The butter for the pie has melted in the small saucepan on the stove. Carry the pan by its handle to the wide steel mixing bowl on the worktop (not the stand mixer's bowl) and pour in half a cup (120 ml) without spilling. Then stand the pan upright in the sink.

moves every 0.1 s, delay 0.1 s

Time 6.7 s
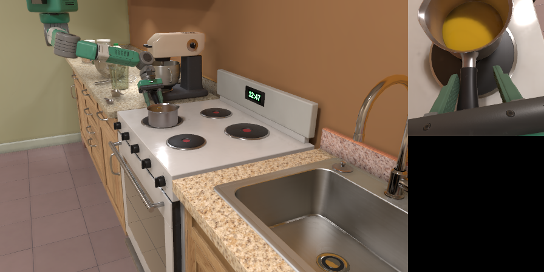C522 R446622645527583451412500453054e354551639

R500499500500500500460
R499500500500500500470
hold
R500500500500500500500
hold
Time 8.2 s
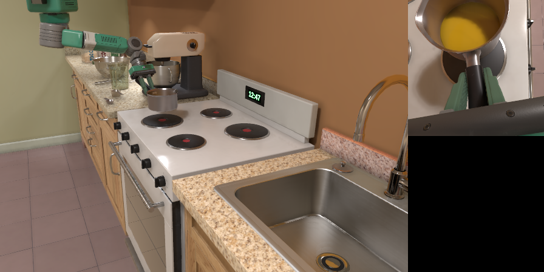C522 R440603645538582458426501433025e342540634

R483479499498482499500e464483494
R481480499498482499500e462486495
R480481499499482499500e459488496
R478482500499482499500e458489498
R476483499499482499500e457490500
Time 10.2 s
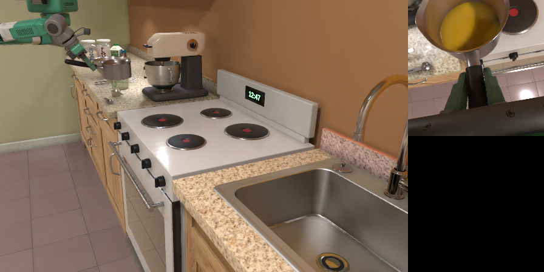C522 R377578645550582527547500412025e265543644

R472498498500497499500
R485499499501499499500
hold
hold
R501499500501500498500
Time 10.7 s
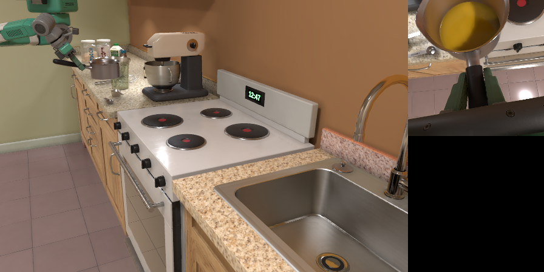C522 R366577644548582529552500414025e256546650

hold
R500498500502500498500
hold
R500498500501500498500
B499499502
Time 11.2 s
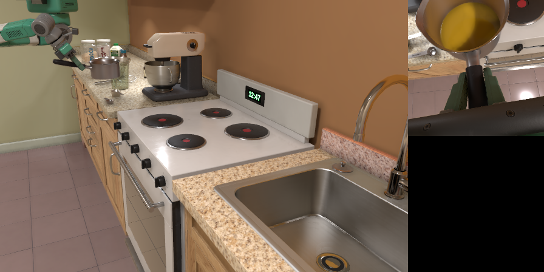C522 R366577644549582530552500415025e256546650

B495496508
B490492517
B484488527
R500499500 B478484536
B472480544
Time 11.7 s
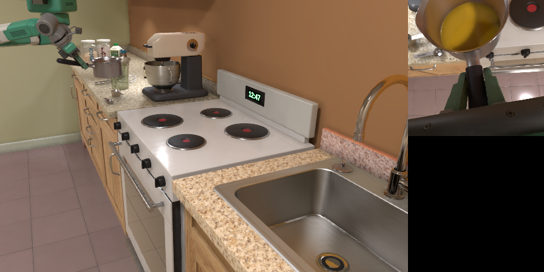C522 R368577653547582533557500418025e257546652

B466478550
B460476557
B454474564
B448474570
B444476573
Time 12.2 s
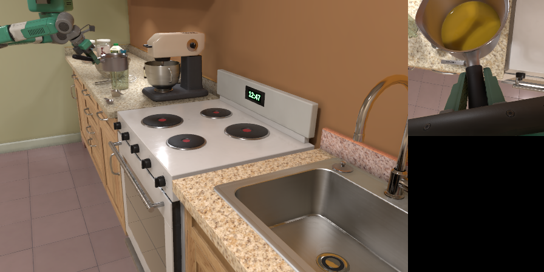C522 R371577689539582542573500432025e262546663

B439478577
B434480580
B431483582
B431488581
B431492581
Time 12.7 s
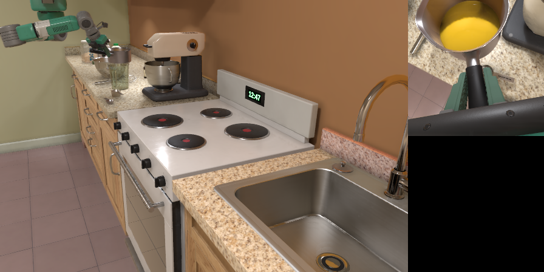C522 R369577746525582552590500457025e272546688

B432496580
R500499500502500499500 B435501577
B440505572
B445507568
B451509562
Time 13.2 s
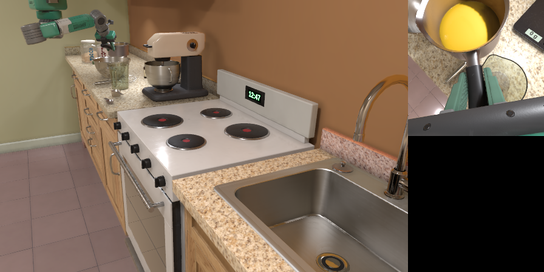C522 R360578804509581557599500484025e283547721

R500498499 B457511556
B464511549
B470510542
B477508533
B483507524
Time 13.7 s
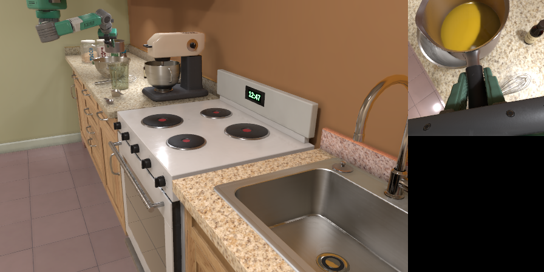C522 R350577841498581558600500504025e290547746

B489505515
B495502507
hold
hold
hold
